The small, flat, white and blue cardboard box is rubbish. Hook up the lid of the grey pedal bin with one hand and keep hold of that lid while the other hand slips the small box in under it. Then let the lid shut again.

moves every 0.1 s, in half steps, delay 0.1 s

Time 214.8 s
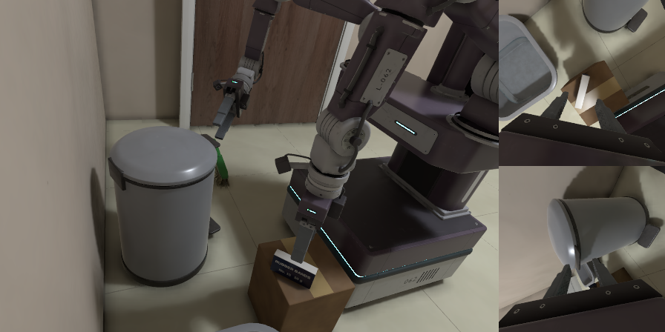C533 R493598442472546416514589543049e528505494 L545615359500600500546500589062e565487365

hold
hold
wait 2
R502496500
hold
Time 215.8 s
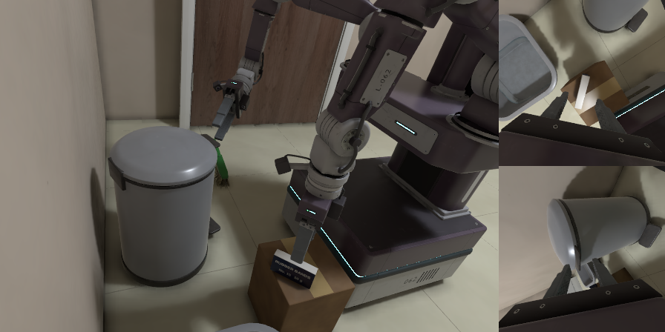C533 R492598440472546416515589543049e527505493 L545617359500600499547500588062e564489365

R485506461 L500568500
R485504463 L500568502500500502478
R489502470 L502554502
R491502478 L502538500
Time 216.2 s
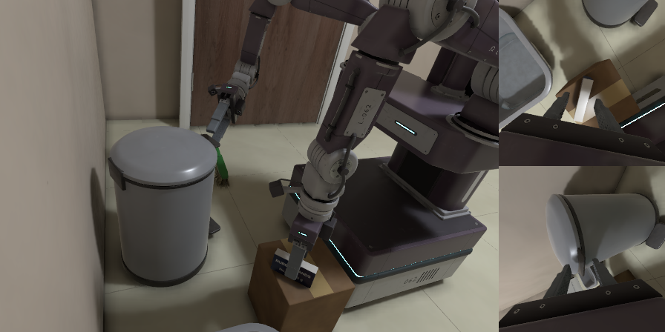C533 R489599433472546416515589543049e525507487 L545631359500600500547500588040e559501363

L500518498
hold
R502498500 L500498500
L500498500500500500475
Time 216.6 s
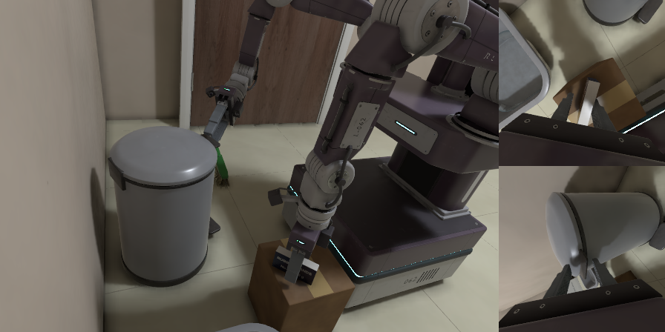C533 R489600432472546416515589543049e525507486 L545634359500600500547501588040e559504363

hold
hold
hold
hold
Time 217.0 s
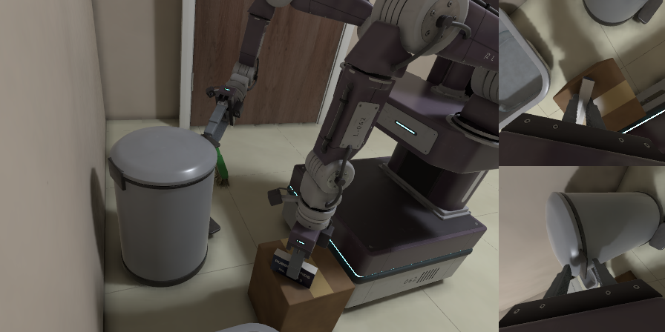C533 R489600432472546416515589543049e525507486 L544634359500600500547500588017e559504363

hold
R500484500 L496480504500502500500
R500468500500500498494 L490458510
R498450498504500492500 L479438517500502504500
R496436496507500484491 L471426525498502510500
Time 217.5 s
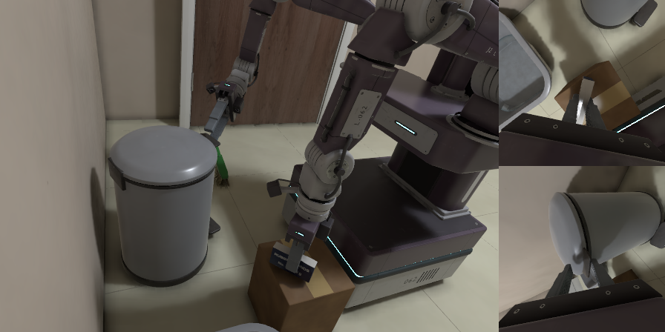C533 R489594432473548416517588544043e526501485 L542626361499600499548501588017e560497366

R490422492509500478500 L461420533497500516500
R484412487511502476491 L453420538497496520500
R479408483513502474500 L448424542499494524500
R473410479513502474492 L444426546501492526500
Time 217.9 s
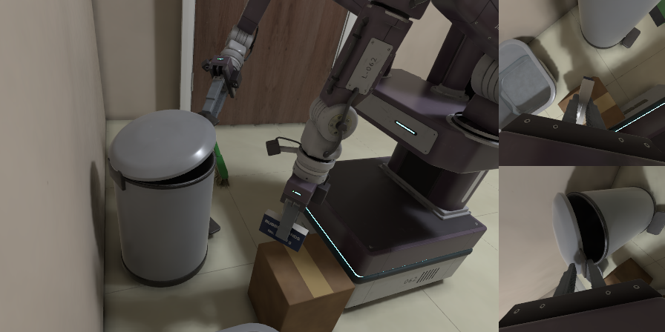C533 R486577430482558421533580551027e533484479 L532609368485599497546510589017e566483374

R467412475513504474500 L440430548503490528500
R463414471513504474495 L438432552505490528500
R459420466513504474500 L434436556507490530500
R455426462513506474493 L434442556509490530500
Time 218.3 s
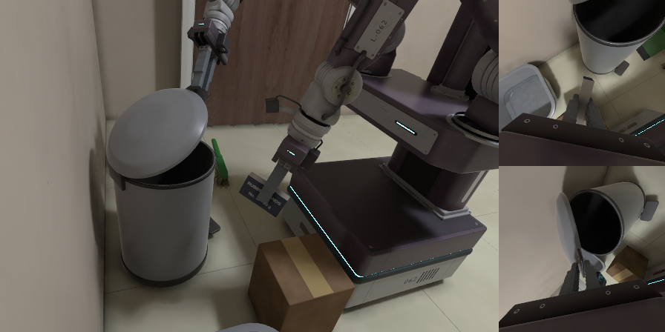C533 R478560424492569428548566558014e537478472 L519595378465593498536515592017e571474381

R455436460513508476500 L444454550509492524500
R457446462511506480500 L457466538509494518500
R465458469509506484500 L475480521506496510500
R473470477506504490497
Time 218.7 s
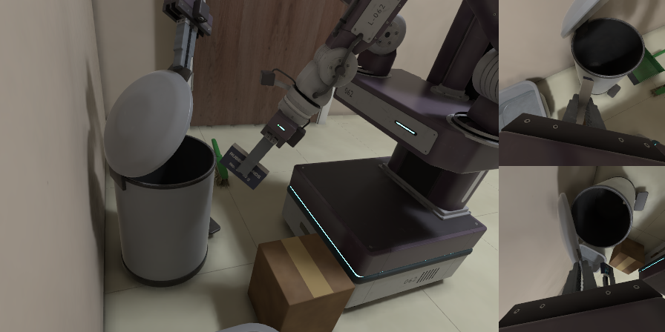C533 R470548416501576434560552561007e532486466 L510588386452588501529515594017e573472384

R484482487504502496500 L502498502500500502500
hold
R500498500500500500507 L502498502
hold
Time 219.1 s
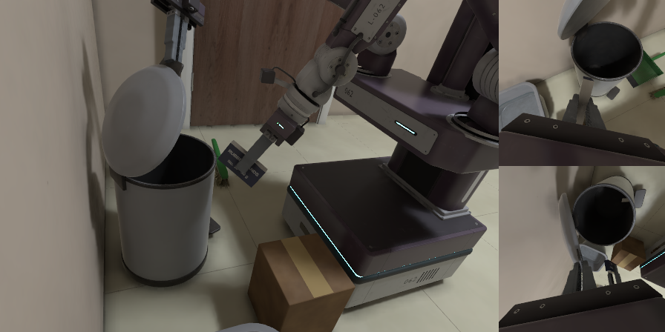C533 R467546414502576435562550560006e529490465 L510588386452588501529515594017e573472385

hold
hold
hold
L481488513504498508500
L461478531507496514500
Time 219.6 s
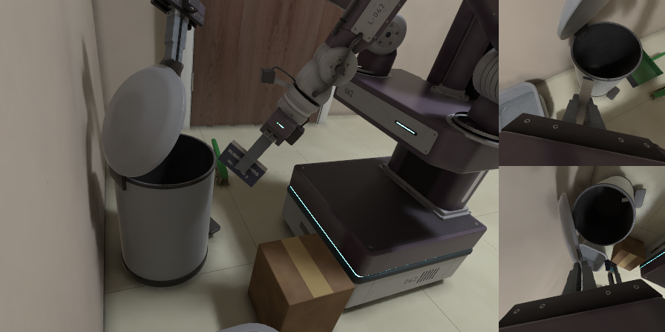C533 R467546414502576435562550561006e529491465 L508587388450587502528515595017e573472385

L440474546513492521500
L426474555517492525500
L420486559517492527500
L418500557519492525500
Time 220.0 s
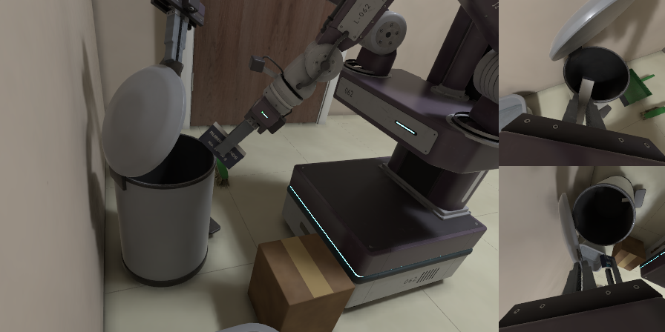C533 R467546414502576435562549561006e529491465 L493583398437577507521508597017e570476390

L422520551519492523500
L426538547517494521500
L435558538513496517500
L445568528510498510500
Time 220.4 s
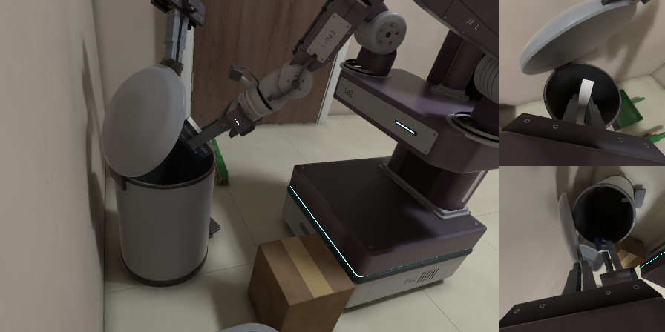C533 R467546414502576435562549561006e529491465 L477591408426566512516499599017e561492394

L457570518506498506500
L469566513
L480554507
L486540503
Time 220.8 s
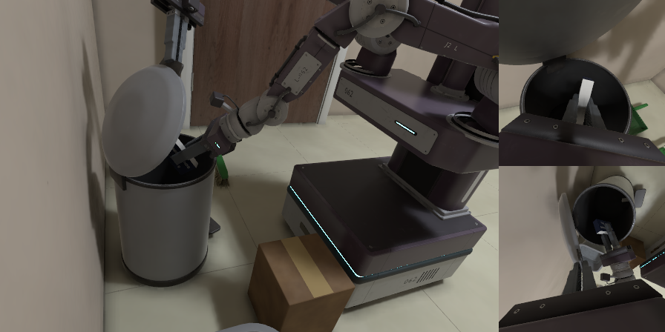C533 R467546414502576435562549561006e529491465 L470605412425564513515497599017e556508396

L494520500
L500506498
hold
hold
hold
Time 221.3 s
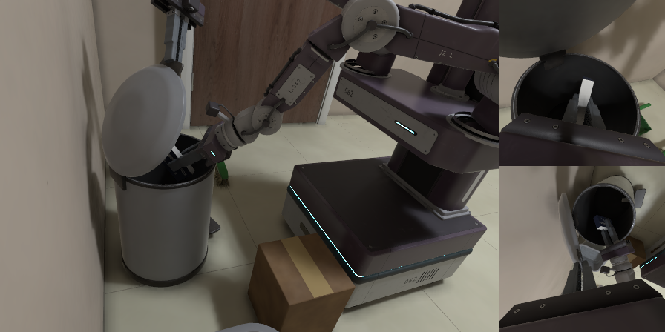C533 R467546414502576435562549561006e529491465 L469608412424564513515497599017e555511396

hold
hold
L500496500
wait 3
L502498500500502500533
hold
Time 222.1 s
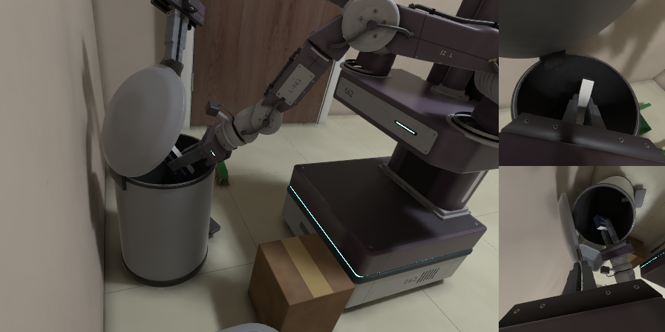C533 R467546414502576435562549561006e529491465 L469607412425564514515497599017e555511396

hold
hold
hold
hold
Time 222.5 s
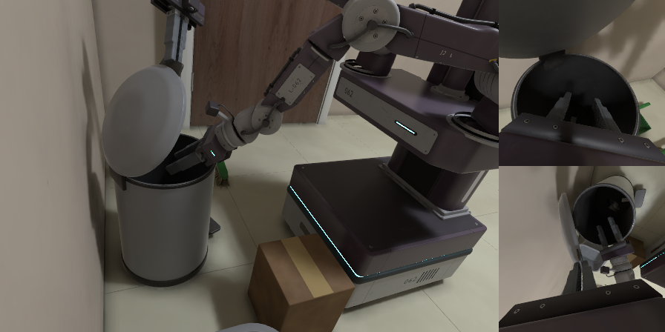C533 R467546414502576435562549561006e529491465 L469607412425564514516497599050e555511396

L508488498
L520468497
L534448493500500498500
L552438490498500494500
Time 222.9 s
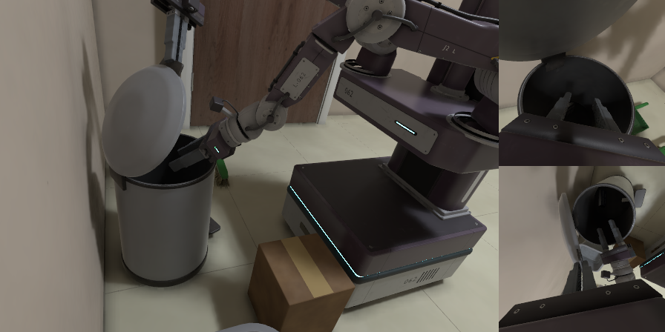C533 R467546414502576435562549561006e529491465 L473602411425565514516497599050e557503395

R508504506500500504510 L567438487498498490500
R517514517496498508508 L577442485499498486500
R531530527491496514514 L585450483497500482520
R543544536489494520500 L589458481497500480500
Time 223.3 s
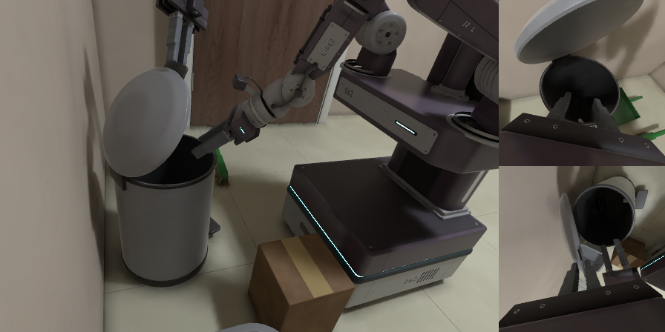C533 R470550417499574432558555559014e533484467 L489590408431571512515497599050e565484394

R551558540489494524515 L591462479497500480539
R553570540487494526500 L593468480497498480500
R549578536487494528509 L589474479497498482514
R543584532487494530500 L581478483497500484500
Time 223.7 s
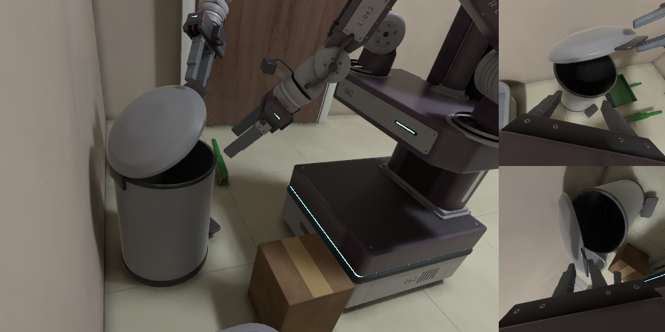C533 R480564426488565425544571555038e537478474 L507583404441580510514498599103e575471392

R537588527487496530509 L567484485498500488507
R531592521487496530500 L552488488498498492500
R525588515489496528500 L534494491
R518580511491498526500 L516496497
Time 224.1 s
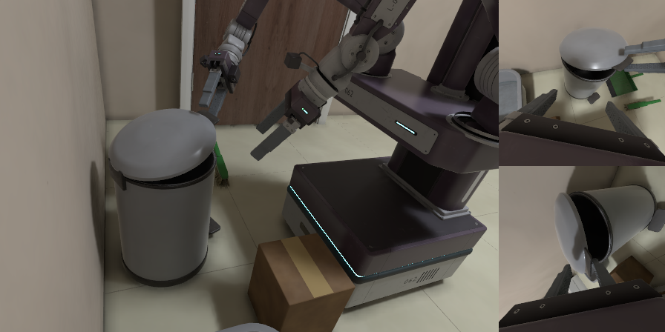C533 R487584430478554418527584548047e530490482 L519580401446583509513498599110e582465391

R512568506493498522500 L504498498500500498500
R508554504493498516500
R504542502496500512500
R502534500
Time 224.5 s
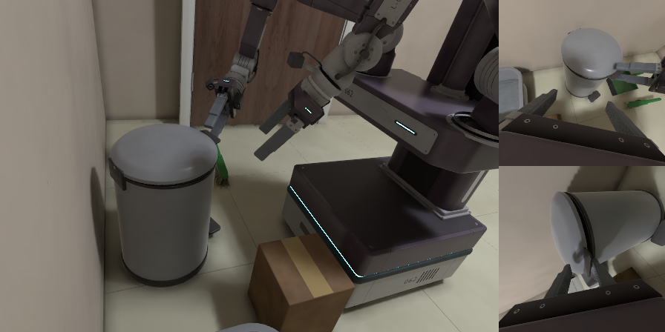C533 R489596432472546416516589543047e525504485 L519580401446584509513498599110e582465390

R502524500
hold
hold
hold
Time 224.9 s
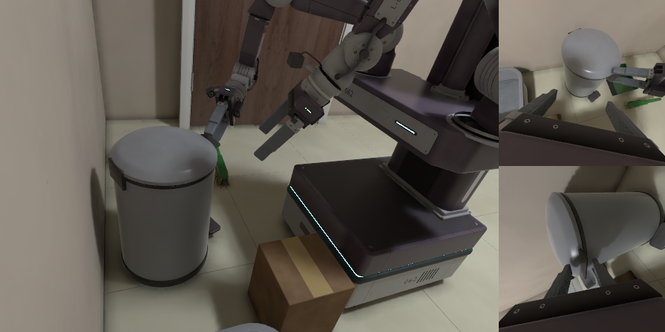C533 R489600432472546416515589543047e525507486 L519580401446584509513498599110e582465390

R511492522500500502514
R522486549500500502540
R531474571500500500540
R535464579500498500540
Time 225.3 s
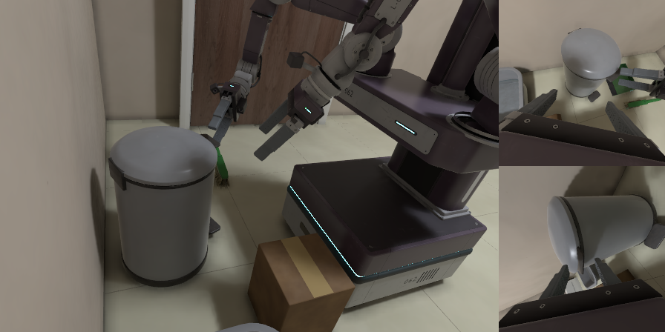C533 R493597441471545416514589543087e527504493 L519580401446584509513498599110e582465391

R531464569500498500523
R524470549
R513482525
R504492508
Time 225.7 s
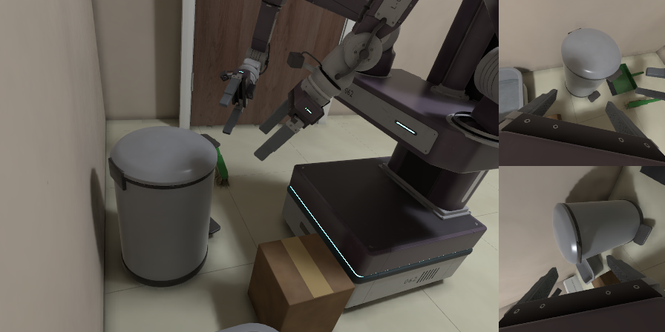C533 R498591452471545416514589543110e533499502 L519580401446584509513498599110e582465390

hold
hold
hold
hold
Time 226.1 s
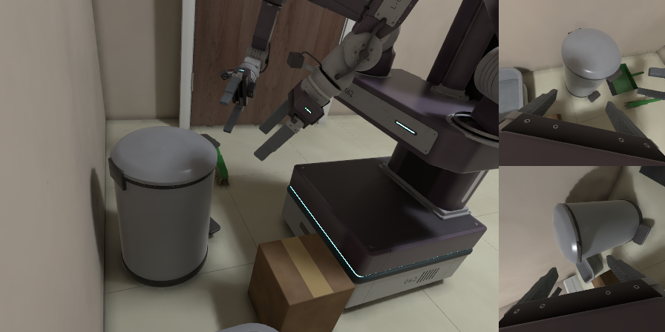C533 R498591452472545416514589543110e533499502 L519580401446584509513498599110e582465390

hold
hold
hold
hold
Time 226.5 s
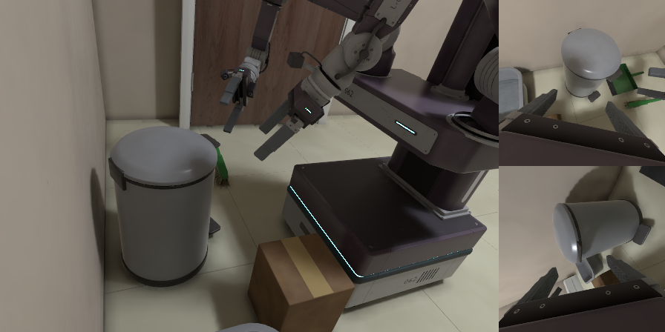C533 R498591452472545416514589543110e533499502 L519580401446584509513498599110e582465390

done
